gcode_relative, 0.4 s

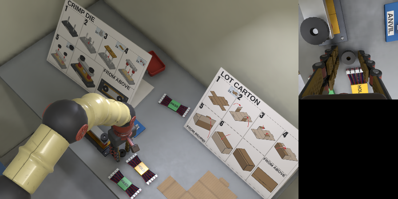R 584 -178 802, -1 0 -100, 79 -61 -1, 42. Base. Camera -167 -394 2489, 51 9 -86, 27 -96 6

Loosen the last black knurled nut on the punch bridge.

G91 G1 X0.0 Y-0.6 Z22.1 A0.1 B-0.2 C-6.3 S41.5
